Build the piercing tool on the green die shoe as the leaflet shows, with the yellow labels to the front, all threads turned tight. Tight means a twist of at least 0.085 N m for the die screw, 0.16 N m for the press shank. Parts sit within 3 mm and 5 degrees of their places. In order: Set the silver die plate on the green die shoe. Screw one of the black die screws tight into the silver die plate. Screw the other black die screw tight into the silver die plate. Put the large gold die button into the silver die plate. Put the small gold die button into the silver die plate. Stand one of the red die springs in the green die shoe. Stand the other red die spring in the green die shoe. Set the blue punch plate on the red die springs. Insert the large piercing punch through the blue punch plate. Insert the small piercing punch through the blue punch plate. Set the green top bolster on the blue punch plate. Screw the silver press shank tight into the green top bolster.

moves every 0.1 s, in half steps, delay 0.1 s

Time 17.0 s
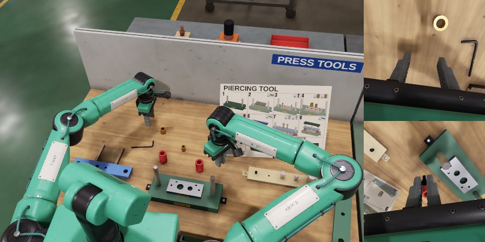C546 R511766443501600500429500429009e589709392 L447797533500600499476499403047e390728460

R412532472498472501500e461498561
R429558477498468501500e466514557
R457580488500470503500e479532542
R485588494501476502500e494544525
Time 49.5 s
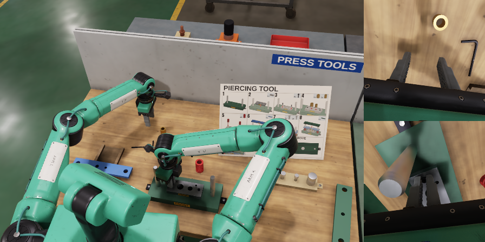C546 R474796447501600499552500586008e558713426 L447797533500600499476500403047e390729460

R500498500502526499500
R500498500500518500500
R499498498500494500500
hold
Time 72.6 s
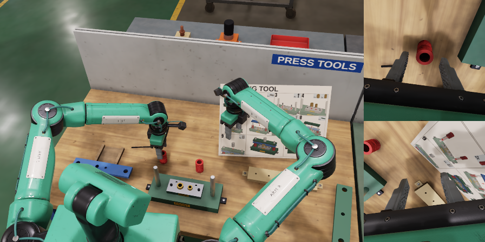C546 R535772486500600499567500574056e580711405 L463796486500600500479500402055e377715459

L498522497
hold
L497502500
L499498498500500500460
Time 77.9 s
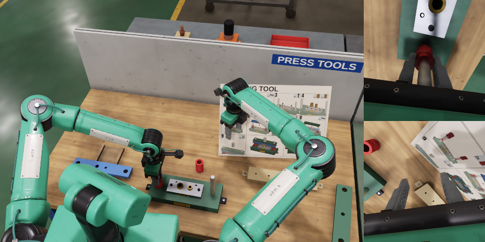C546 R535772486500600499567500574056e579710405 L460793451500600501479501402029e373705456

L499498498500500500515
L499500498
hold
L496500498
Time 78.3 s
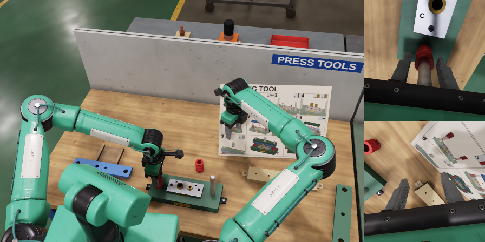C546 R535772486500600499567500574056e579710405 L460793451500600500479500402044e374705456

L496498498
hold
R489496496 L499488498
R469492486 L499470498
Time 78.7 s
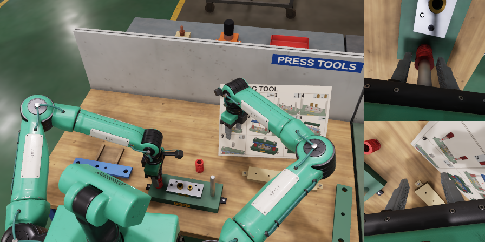C546 R534772486500600499567500574056e579710406 L460792451500600500479500402044e373705456

R445494475 L488456501500500500504
R423506464 L466450509
R409524459 L444458519500502500511
R408540460e477500526 L419478533
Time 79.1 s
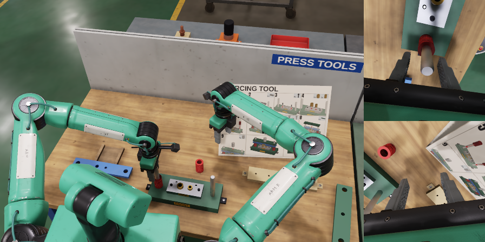C546 R519774479501600500567500574056e577709408 L454783453500600501478501402056e365701453

R415550463 L404498540500500500507
R420552463500498500500 L400508541500500500500e409514478
R433552466 L398512539500502500504e411516474
R461546480 L400512538e414520471
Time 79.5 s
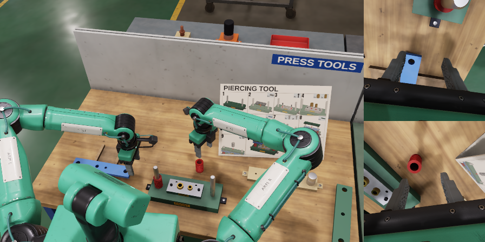C546 R502786472502600500566499575056e571711414 L430784463501600500477500403067e345703448

R485534491 L400514541e420524469
R499516498 L403514541501502502500e426524467
L403516538e432522465
L406518536
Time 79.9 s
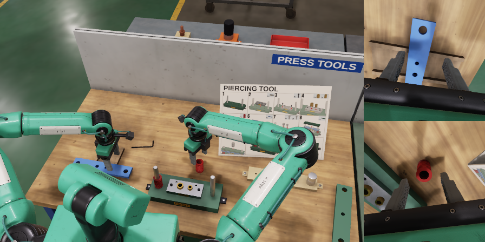C546 R501790472501600500566499575056e571713416 L412787471500600501476501403067e327708440

L422524531500502500500
L454530519
L482530506
L497516500
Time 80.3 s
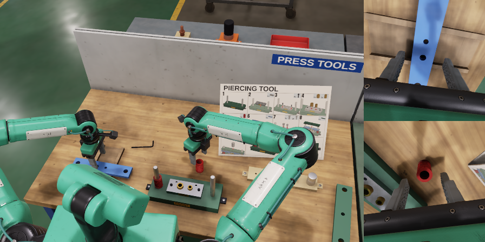C546 R501790472501600500566499575056e571713416 L400794476501600500475500403067e320713437

hold
hold
hold
hold
L502498499
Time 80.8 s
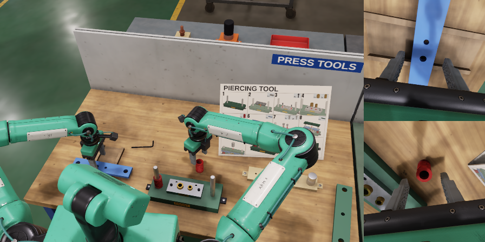C546 R501790472501600500566499575056e571713416 L400794476500600500475501403067e319714437

L504498499
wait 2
L500498497
R500498497
R502504496
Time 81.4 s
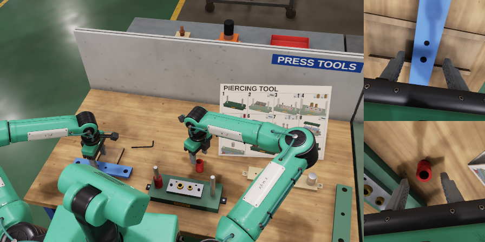C546 R501790472501600500566499575056e571713416 L401794476500600500475501403067e320713437

R502518496
R502530496500502500500
R500532497
R499528498
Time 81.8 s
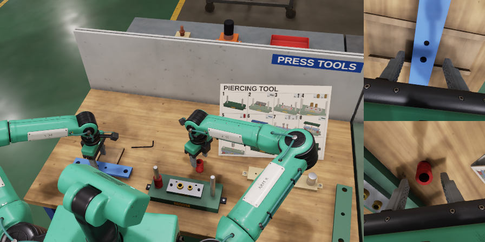C546 R501796471501600500567499574056e571715417 L401794476500600500475501403067e320713437

R500524497
R500518497
hold
hold
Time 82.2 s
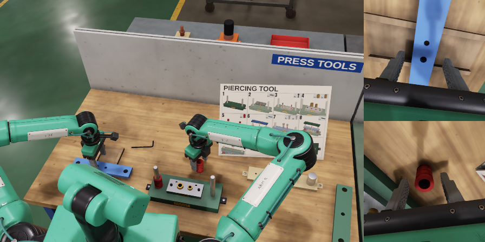C546 R501800471501600500567499574056e570718417 L401794476500600500475501403067e320713437

R502498499500500500460
R502498499500500500460
R500498497500500500460
R500498497500500500465
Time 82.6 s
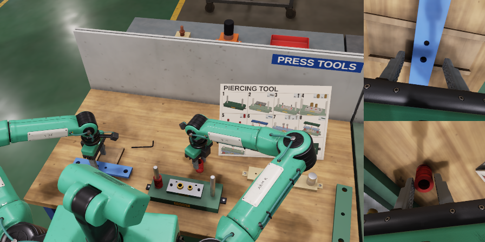C546 R501800471501600500567499574031e570718417 L401794476500600500475501403067e320713437

hold
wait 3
R501478494
R503456490
R507436474
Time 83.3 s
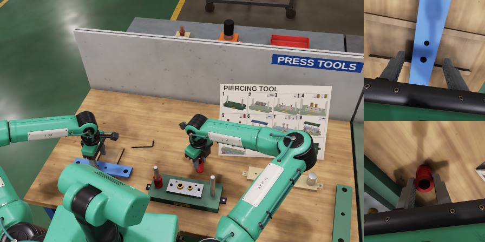C546 R502795471501600500567499574031e571716416 L401794476500600500475500403067e320713437

R512422457e524464466
R516416449e526460459
R516416449e525464457
R516418446e525466455
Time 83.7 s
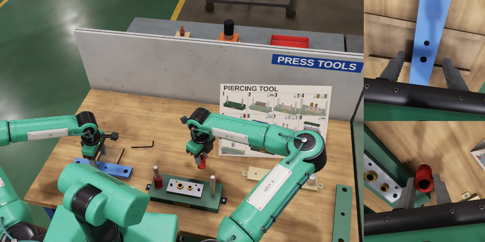C546 R504779461501600500567499574031e577708407 L401794476500600500475501403067e320714437

R518420442
R519424437
R521432433
R523448429
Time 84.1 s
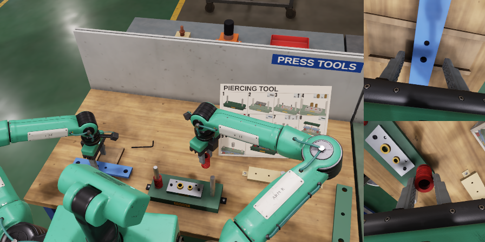C546 R508765450501600500567499574031e584702395 L401794476500600500475501403067e320714437

R523468429
R518494448
R509514470e510504484
R503514488
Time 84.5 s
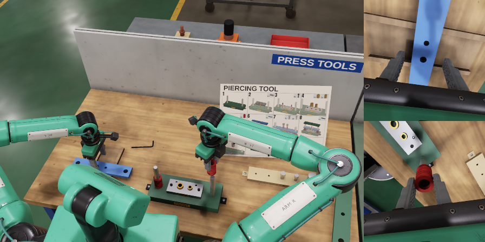C546 R512760437501600500567499574031e589703387 L401794476500600501475501403067e320714437

hold
hold
R500498497502500499500
hold
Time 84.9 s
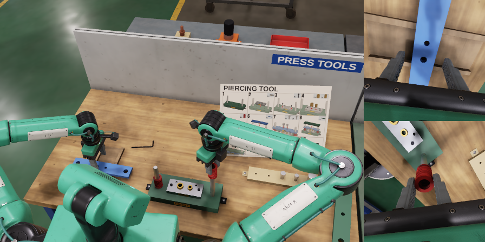C546 R512762437501600499567500574031e589703387 L401794476500600500475501403067e320713437

hold
R498506497
R498514497498500501500
R499520496
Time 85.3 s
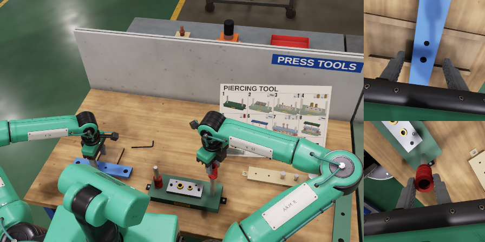C546 R512763436501600500567499574031e589704387 L401794476500600501475501403067e320713437

R500524497
R500534497
R500540497
R500542497
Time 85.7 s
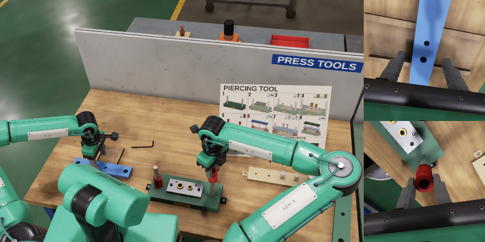C546 R512770436501600499567500574031e590707388 L401794476500600501475501403067e320713437

R500542497
R499544498
R500542497e499512508
R500542497
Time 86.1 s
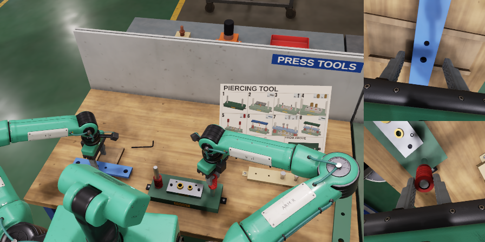C546 R512780436501600499567500574031e590711390 L401794476500600501475501403067e320714437

R500542497
R500542497
R500540497
R500530497
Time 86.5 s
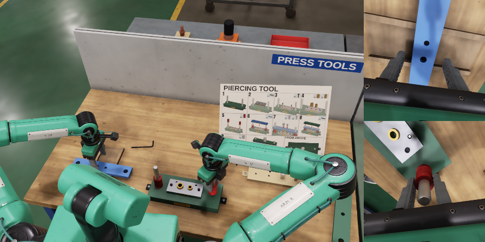C546 R512790436501600499567500574031e590715392 L401794476500600500475501403067e320714437

R500518497
hold
hold
hold
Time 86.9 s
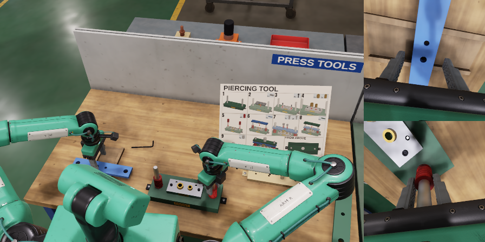C546 R512792436501600499567500574031e590716393 L401794476500600500475501403067e320714437

R500498497
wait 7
R500498497500500500514
R500500497
hold
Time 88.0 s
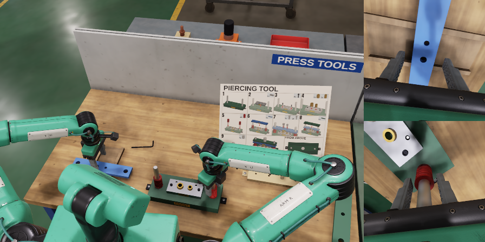C546 R512792436501600499567500574045e590716392 L401794476500600501475501403067e320714437

R499500498
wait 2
R499492498 L500502497
R499476498 L500518497
R499456498 L499534496
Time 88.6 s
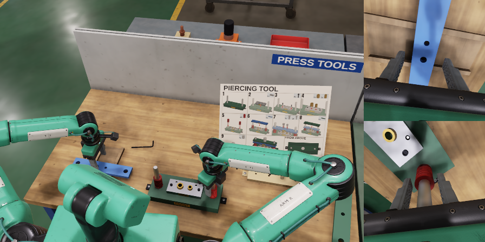C546 R512791436501600499567500574045e590715392 L401796476500600501475501403067e320714437

R500434500 L498538497
R506418501 L499534498
R525416506e507470469 L499530498
R547426511500500500496 L500522497500500500460
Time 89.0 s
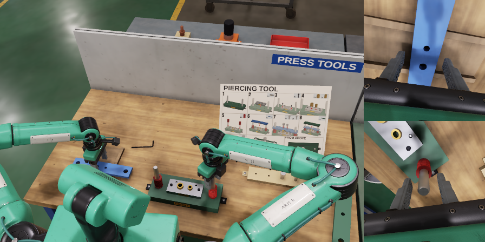C546 R514775437501600499567500574045e591710387 L401804476500600500475500403067e321718439

R573460519 L500510497500500500460
R591496525 L500502497500500500460
R598518527500500500500 L500502497500500500490
R598524527500500500496 L500502497500500500490
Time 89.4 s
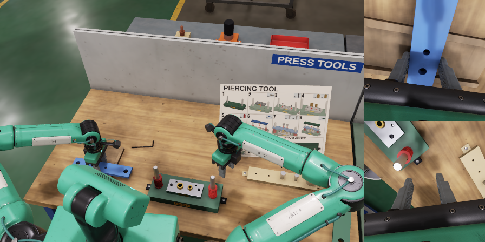C546 R532771442500600499567500574041e597714376 L401805476500600500475500403050e321719439

R597528526e519526462 L500502497500500500490
R595530524502500499500e512520470
R595528527
R597530526
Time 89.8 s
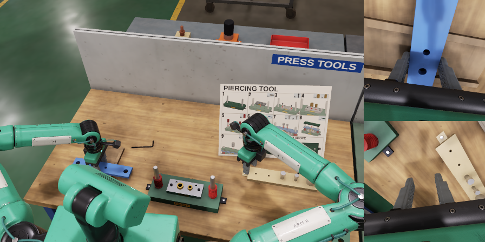C546 R550777447500600499567501574037e600720368 L401805476500600500475500403050e321719439

R594530525
R594530525
R588530525
R577532521e499506506
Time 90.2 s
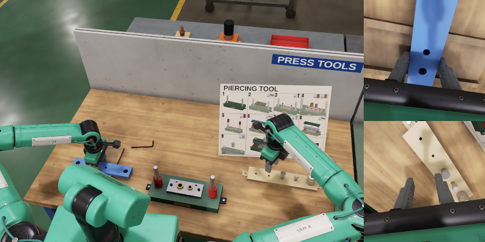C546 R571784453499600499567501574037e602724365 L401805476500600500475500403050e321719439

R544534511
R517530505
R503520500
hold
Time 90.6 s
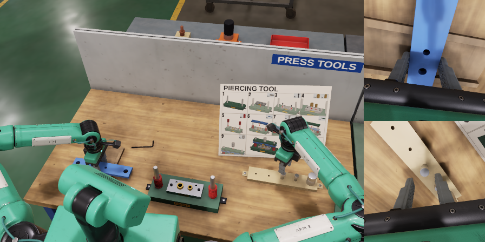C546 R580791455500600500567501574037e602725366 L401805476500600500475500403050e321719439

hold
hold
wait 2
R498496497
hold
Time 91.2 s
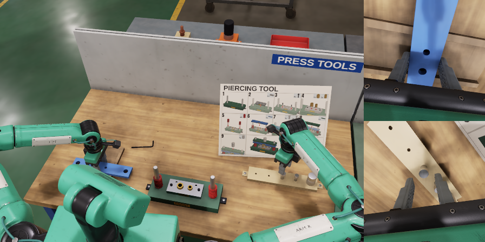C546 R579791455500600500567500574037e602725366 L401805476500600500475500403050e321719439

hold
L500498497
L505478496
L512450493e507474499
L529418488e516458500
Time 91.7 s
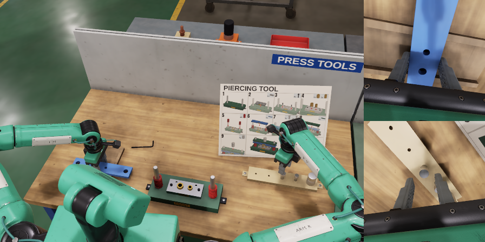C546 R579791455500600500567500574037e602725365 L401803476500600500475500403050e321717439

R499498496 L544396481e527452505
L552392479e535452508
L557396478e539452510
L561406477e545454513
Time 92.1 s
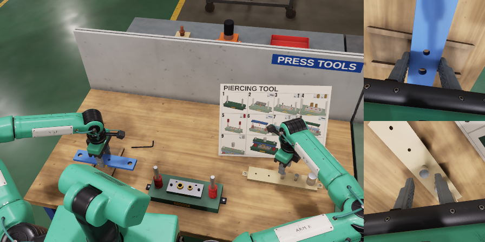C546 R579791455500600500567500574037e602725366 L411784472500600500476500403050e327706440

L569412474e552454515
L578422469e562456517
L582432466e570458518
L588442464e579462519
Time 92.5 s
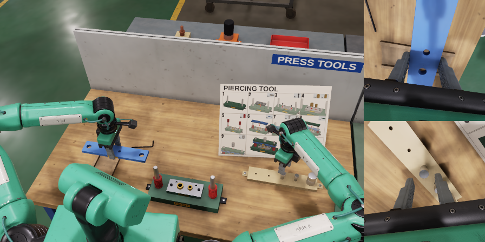C546 R579791455500600500567500574037e602725366 L426767466500600500476500403050e340697443

L591448464e583466519
L594462464e590472518
L597474462e596478519
L599490461e600486518
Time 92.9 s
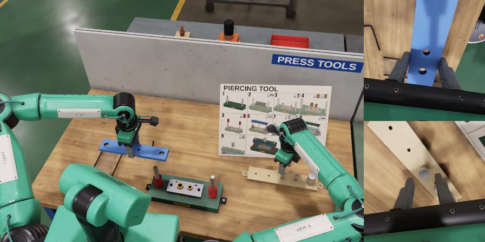C546 R579791455500600500567500574037e602725366 L450759457500600500476500403050e358690447

L599504461e602494516
L597514462e604502512
L596518463e604506510
L593520463e603510505
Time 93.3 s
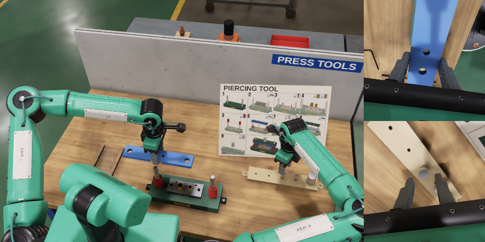C546 R579792455500600500567500574037e602725366 L469762450500600500476500403050e381690449

L584520464e595514501
L559522474e570516501
L530522487e541516503
L508512497e518512504
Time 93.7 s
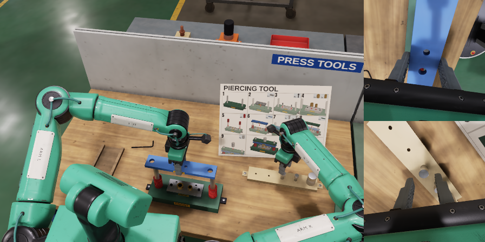C546 R580792455500600500567500574037e602725366 L485768444500600500475500403050e395692449

L497498500500500500500e507506502
Le504502499
hold
L498494497
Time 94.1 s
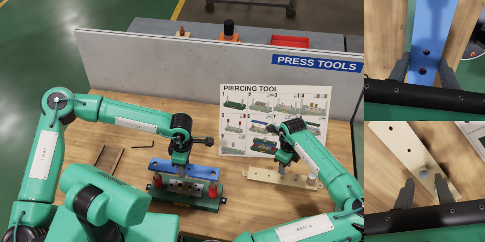C546 R579792455500600500567500574037e602726366 L486770444500600500475500403050e396693449

L497500500
L494510499
L496512498
L498510497
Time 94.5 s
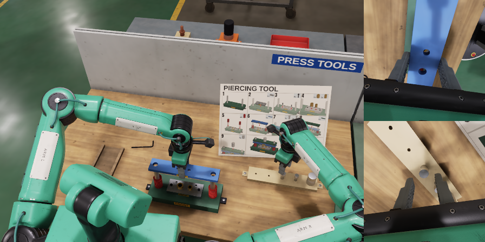C546 R579791455500600500567500574037e602725366 L486772444500600500475500403050e396694450

L498512497
L500520497
L500522497
L500520497
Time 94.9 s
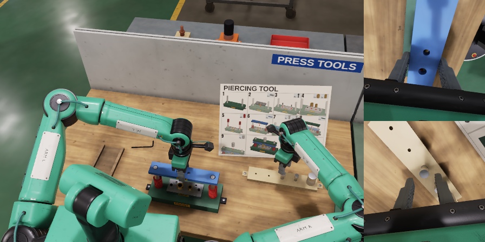C546 R579792455500600500567500574037e602726366 L486777444499600500475500403050e397697451

L500520497
L500520497
L500520497
L500518497
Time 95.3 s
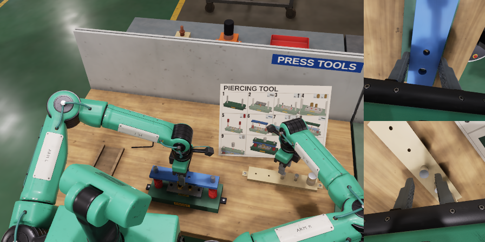C546 R579791455500600500567500574037e602726366 L486783444499600500475500403050e398700452

L500514497
L500512497
L500508497
L500504497e506504501
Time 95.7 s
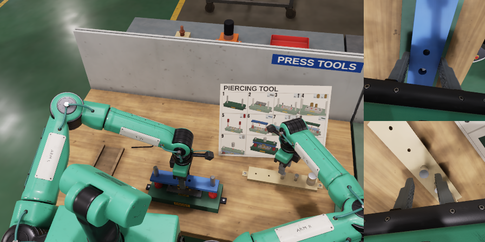C546 R579791455500600500567500574037e602725366 L486788444499600500475500403050e399702453

Le506502501
hold
hold
hold
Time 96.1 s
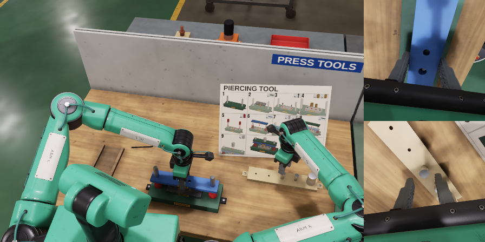C546 R579791455500600500567500574037e602725366 L486788444499600500475500403050e399701453

L500506497499500498514
L500504497
L499502498
R497498500 L497490500
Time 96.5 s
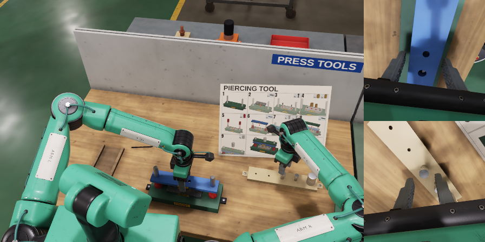C546 R580792455500600500567500574037e602725366 L486789444500600500475500403064e399702453

R496508498 L493472498
R496522498 L487456503
R498528497 L462446517
R497526500 L438444531
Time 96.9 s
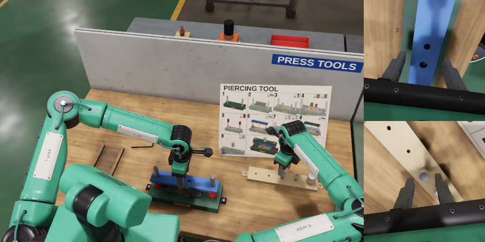C546 R579796455500600500567500574037e602726366 L483781446500600500475500403064e394698452

R496524498 L421438539e418472493
R496518498500500500464 L418440541
L418440541501500502500
R500500497 L418448541
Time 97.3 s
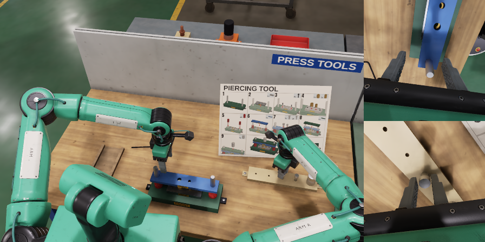C546 R579800455500600500567501574019e602728367 L466768455500600500475500403064e375693450

L412474544500498500500
L407500547e415514493
L406516549e421518491
L406522549e423522489
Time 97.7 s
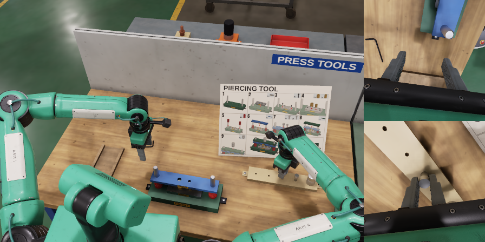C546 R579800455499600500567501574019e602727367 L444767467501600500476500403064e356694448

L411524545e430528489
L415522544e436526487
L433516535
L456510522
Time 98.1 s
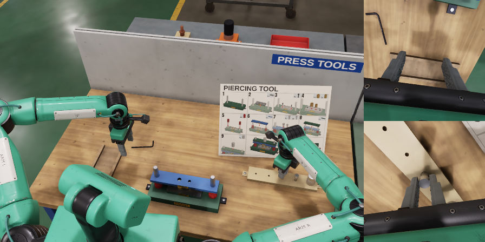C546 R579800455500600500567501574019e602728367 L429771475501600500476500403064e343699445

L477504510
hold
hold
hold
hold
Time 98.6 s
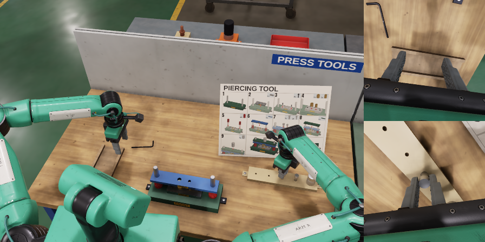C546 R579800455499600500567501574019e602728367 L427772476500600500476500403064e341700445

L496500498
hold
L496498498
hold
hold
